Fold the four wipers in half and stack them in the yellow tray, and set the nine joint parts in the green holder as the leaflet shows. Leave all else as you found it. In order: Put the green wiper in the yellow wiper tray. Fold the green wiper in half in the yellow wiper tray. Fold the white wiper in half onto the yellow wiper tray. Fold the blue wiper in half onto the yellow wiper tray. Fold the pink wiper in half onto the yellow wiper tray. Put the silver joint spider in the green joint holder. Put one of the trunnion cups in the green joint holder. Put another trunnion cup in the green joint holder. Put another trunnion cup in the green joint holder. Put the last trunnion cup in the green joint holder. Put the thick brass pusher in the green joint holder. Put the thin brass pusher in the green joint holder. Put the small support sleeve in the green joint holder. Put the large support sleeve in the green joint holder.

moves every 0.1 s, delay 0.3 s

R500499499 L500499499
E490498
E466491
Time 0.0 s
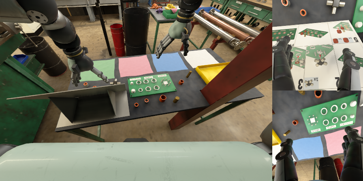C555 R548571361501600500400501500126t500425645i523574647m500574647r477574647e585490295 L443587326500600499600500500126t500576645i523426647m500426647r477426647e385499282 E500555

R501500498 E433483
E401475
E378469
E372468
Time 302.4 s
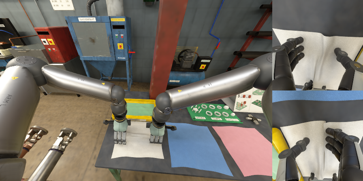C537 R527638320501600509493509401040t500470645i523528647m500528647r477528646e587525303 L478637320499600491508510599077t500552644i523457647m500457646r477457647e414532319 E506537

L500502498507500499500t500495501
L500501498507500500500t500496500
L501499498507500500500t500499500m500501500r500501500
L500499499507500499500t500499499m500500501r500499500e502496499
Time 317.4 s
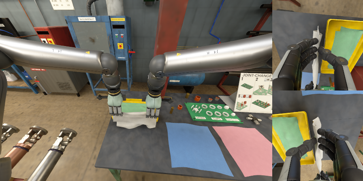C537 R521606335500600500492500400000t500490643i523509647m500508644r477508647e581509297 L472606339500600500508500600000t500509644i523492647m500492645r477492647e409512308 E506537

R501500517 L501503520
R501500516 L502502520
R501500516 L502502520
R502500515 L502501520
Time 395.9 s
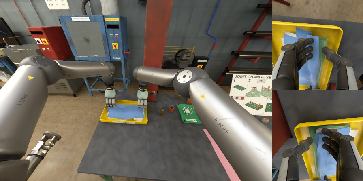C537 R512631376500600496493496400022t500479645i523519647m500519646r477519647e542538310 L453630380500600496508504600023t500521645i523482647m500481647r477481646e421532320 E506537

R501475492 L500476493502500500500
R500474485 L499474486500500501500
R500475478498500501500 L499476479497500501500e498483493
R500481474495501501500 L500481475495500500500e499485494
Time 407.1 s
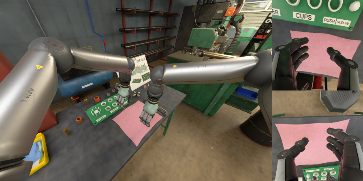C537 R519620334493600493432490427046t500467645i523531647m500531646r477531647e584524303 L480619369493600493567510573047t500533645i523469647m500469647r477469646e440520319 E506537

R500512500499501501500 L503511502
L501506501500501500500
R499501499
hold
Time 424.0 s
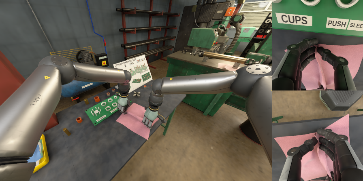C537 R522637337493599493429490430000t500492644i523508647m500509646r477508647e585534307 L477636367495600495571507570000t500508643i523492646m500491646r477492646e432533322 E506537

R499484498501494499500 L499484498501495499500
R499484498501495499500 L499484497501495499500
R499484498501495499500 L498484496501495499500
R499486498501495499500 L498486496501495499500
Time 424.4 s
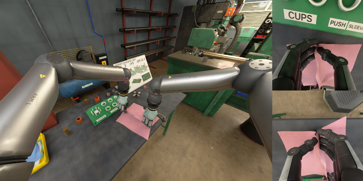C537 R521632336497600496436495423000t500492644i523508647m500510646r477508647e583529306 L477631367497600496564505577000t500508643i523492646m500490646r477492646e430530321 E506537

R499490498501495499500 L499489497501495500500
R500495499
R501498500500499500500 L500498499500499500500m500508497
hold
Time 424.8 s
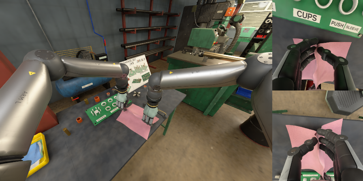C537 R521626336498600498442497419000t500492644i523508647m500510646r477508647e582525305 L476625366498600497558503581000t500508643i523492646m500490646r477492646e427527320 E506537

hold
R500499498
hold
hold
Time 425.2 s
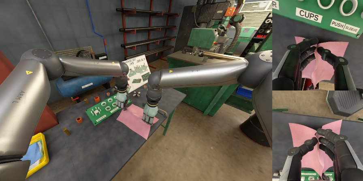C537 R521625336499600498444497418000t500492644i523508647m500510646r477508647e582525305 L476624366498600497556503582000t500508643i523492646m500490646r477492646e426527320 E506537

hold
R500493499501499500500 L499493498501499500500
R500486499501497500500 L498485496501497500500
R500478498501496500500 L497477493501496499500
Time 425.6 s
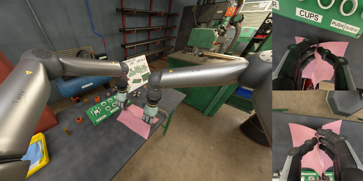C537 R521625336499600498443497418000t500492644i523508647m500510646r477508647e582525305 L476624366498600497557503582000t500508643i523492646m500490646r477492646e426527320 E506537

R499474497501495499500e497482493 L496473491501495499500
R498473498501494499500 L494473490501494499500
R498475497501494499500 L493475489501494499500
R498479497501494500500 L493479489500494500500e492484490
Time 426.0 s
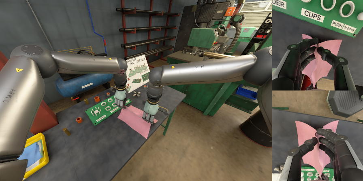C537 R521617336499600499448499415000t500492644i523508647m500510646r477508647e582519302 L475616363499600499552501586000t500508643i523492646m500490646r477492646e422522317 E506537

R498481497501493500500 L493481487500493500500e494481489
R498484496500492500500 L492483485500492500500e491486489
R496484495500491500500 L491484483500492500500
R493484494500492500500 L489485482500492500500
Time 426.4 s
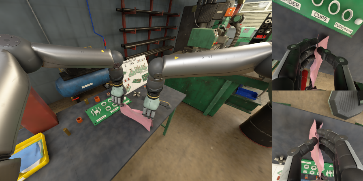C537 R520608335500600501457501410000t500492644i523508647m500510646r477508647e582513299 L472607359500600500543500590000t500507643i523492646m500490646r477492646e417515313 E506537

R492485494500492499500 L488485480500492500500e486489488
R492487493500492499500 L487486478500491500500m500508497e487485485
R491488491500492500500 L487487477499491500500e485489485
R490490490500491500500 L487489476499492500500
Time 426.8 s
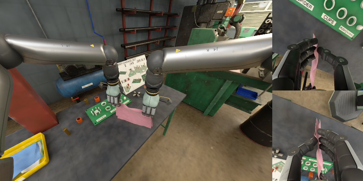C537 R517601333500600501469501405000t500492644i523508647m500510646r477508647e580509297 L467600351500600500532500595000t500507643i523492646m500490646r477492646e410511307 E506537

R489491491500491500500 L486490475500492500500
R490493491500492500500 L485492475500492500500e483494484
R490495491500493500500 L486494477500493500500e487490483
R492496492500495501500 L490496481500495501500e490493487
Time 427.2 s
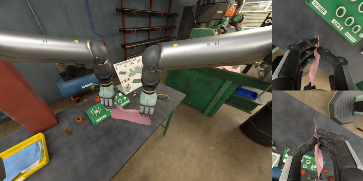C537 R513597331501600501480501402000t500492644i523508647m500510646r477508647e578506296 L462596343500600500521500598000t500507643i523492646m500490647r477492646e404508302 E506537

R495498495500497501500 L494498486499497501500m500508497
R499499497 L497499493499498500500
hold
hold
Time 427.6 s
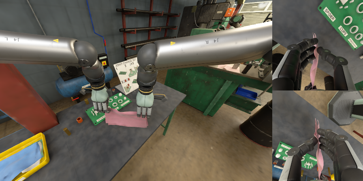C537 R509595328500600501489501401000t500492644i523508647m500510646r477508647e576505296 L456594334500600501512500599000t500507643i523492646m500490647r477492646e397505295 E506537

L501499498
hold
hold
hold
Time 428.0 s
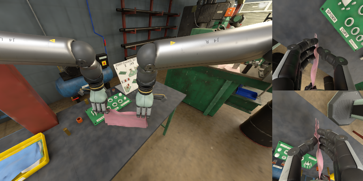C537 R509595327500600500489500401000t500492644i523508647m500510646r477508647e575505296 L456594333500600500510500599000t500507643i523492646m500490647r477492646e395505294 E506537

L502498499m500508497
R502500499
hold
hold
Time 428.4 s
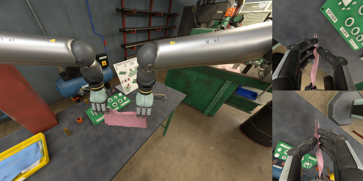C537 R509595327500600500489500401000t500492644i523508647m500510646r477508647e575505296 L456594333500600500510500599000t500507643i523492646m500490647r477492646e395505294 E506537

hold
hold
hold
hold
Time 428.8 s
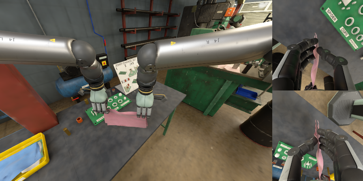C537 R509595327500600500489500401000t500492644i523508647m500510646r477508647e575505296 L456594333500600500510500599000t500506643i523492646m500489647r477492646e395505294 E506537

hold
Lm500508497
hold
hold
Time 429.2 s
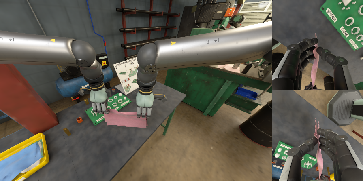C537 R509595327500600500489500401000t500492644i523508647m500510646r477508647e575505296 L456594333500600500510500599000t500506643i523492646m500489647r477492646e395505294 E506537

hold
hold
hold
hold
hold
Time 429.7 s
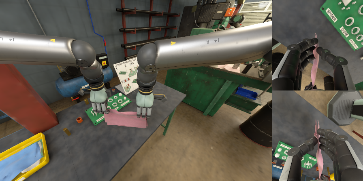C537 R509595327500600500489500401000t500492644i523508647m500510646r477508647e575505296 L456594333500600500510500599000t500506642i523492646m500489647r477492646e395505294 E506537

hold
hold
hold
hold
hold
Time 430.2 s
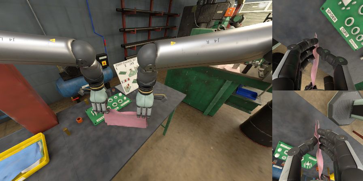C537 R509595327500600500489500401000t500492644i523508647m500510646r477508647e575505296 L456594333500600500510500599000t500506642i523492646m500489647r477492646e395505294 E506537

hold
hold
B500500501
B499502506
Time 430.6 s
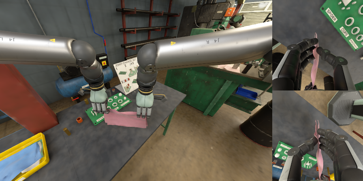C537 R509595327500600500489500401000t500492644i523508647m500510646r477508647e575505296 L456594333500600500510500599000t500506642i523492646m500489647r477492646e395505294 E506537

B498505516
B497508527
B495512537
B493515546
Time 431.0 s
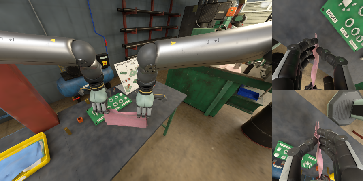C537 R509595327500600500489500401000t500492644i523508647m500510646r477508647e575505295 L456594333500600500510500599000t500506642i523492646m500489647r477492646e395505294 E506537

B492517555
B492519562
B490521569
B489523574
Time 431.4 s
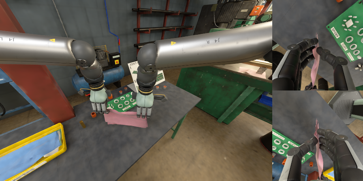C537 R509595327500600500489500401000t500492644i523508647m500510646r477508647e578505294 L456594333500600500510500599000t500506642i523492646m500489647r477492646e398505296 E506537

B489523576
B489523578
B489523578
L502499498 B489524578
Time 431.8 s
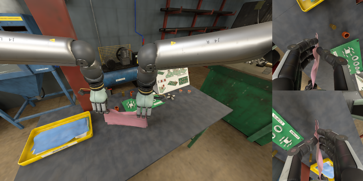C537 R509595327500600500489500401000t500492644i523508647m500510646r477508647e576505295 L456594333500600500510500599000t500506642i523492646m500489647r477492646e395505293 E506537

B489524576
B490521569
B491520565
B492518560
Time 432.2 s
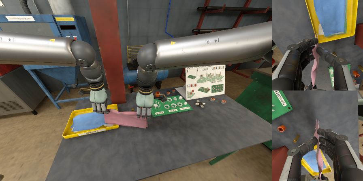C537 R509595327500600500489500401000t500492644i523508647m500510646r477508647e576505296 L456594333500600500510500599000t500506642i523492646m500489647r477492646e395505293 E506537

B493515549
B494513541
R502499499 B496510532
B497506520
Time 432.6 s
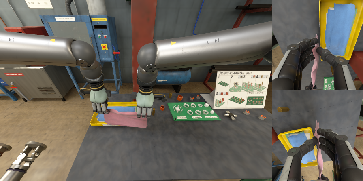C537 R510595327500600500489500401000t500492644i523508647m500510646r477508647e579505295 L456594333500600500510500599000t500506642i523492646m500489647r477492646e398505296 E506537

B499503510
hold
hold
hold
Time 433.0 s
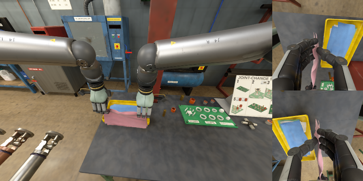C537 R510595327500600500489500401000t500492644i523508647m500510646r477508647e577505296 L456594333500600500510500599000t500506642i523492646m500489647r477492646e397505294 E506537

hold
hold
hold
hold
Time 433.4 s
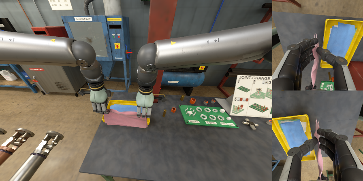C537 R509595327500600500489500401000t500492644i523508647m500510646r477508647e575505296 L456594333500600500510500599000t500506642i523492646m500489647r477492646e395505294 E506537

hold
hold
hold
hold
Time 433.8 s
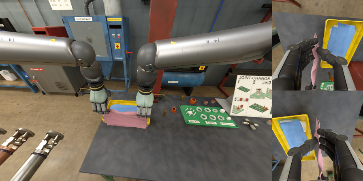C537 R509595327500600500489500401000t500492644i523508647m500510646r477508647e575505296 L456594333500600500510500599000t500505642i523492646m500489647r477492646e395505294 E506537

hold
hold
hold
hold
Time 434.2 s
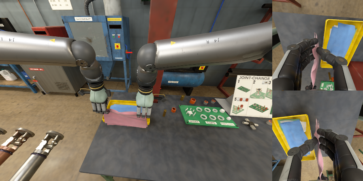C537 R509595327500600500489500401000t500492644i523508647m500510646r477508647e575505296 L456594333500600500510500599000t500505642i523492646m500489647r477492646e395505294 E506537

hold
hold
hold
hold
hold
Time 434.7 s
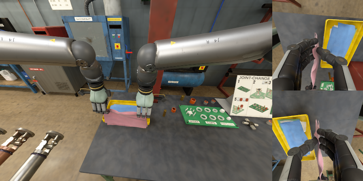C537 R509595327500600500489500401000t500492644i523508647m500510646r477508647e575505296 L456594333500600500510500599000t500505642i523492646m500489647r477492646e395505294 E506537

hold
hold
hold
hold
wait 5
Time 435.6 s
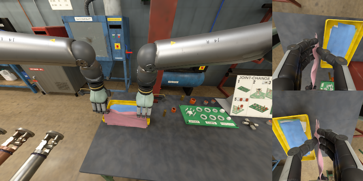C537 R509595327500600500489500401000t500492644i523508647m500510646r477508647e575505296 L456594333500600500510500599000t500505642i523492646m500489647r477492646e395505294 E506537

hold
hold
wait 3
R501500499 L501500499
R500504500 L500504499
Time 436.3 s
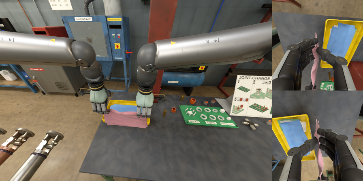C537 R509595327500600500489500401000t500492644i523508647m500510646r477508647e575505296 L456594333500600500510500599000t500505642i523492646m500489647r477492646e395505294 E506537

R498508501 L498508500
R496512503 L496512502
R496516505500499500500 L495516503
R496516506 L496517505500499500500
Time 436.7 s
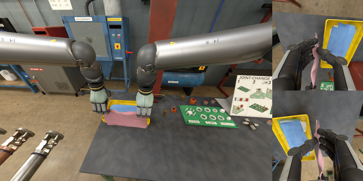C537 R509596328500600500489500401000t500492644i523508647m500510646r477508647e575506297 L456596333500600500510500599000t500505642i523492646m500489647r477492646e395506295 E506537

R498515507500499500500 L498515506
R500514509 L500514507
R502513510 L501513509501500500500
R502511512 L502512512
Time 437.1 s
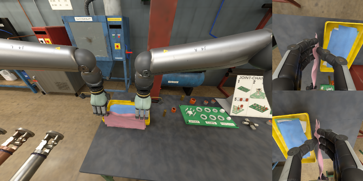C537 R507603330500600500490500400000t500492644i523508647m500510646r477508647e572510300 L454603335500600499510501600000t500505642i523492646m500489647r477492646e394510297 E506537

R502510515 L502510515
R502509516 L502509515
R502508515499500500500 L502508515499500500500
R503507515 L503507515e515502511
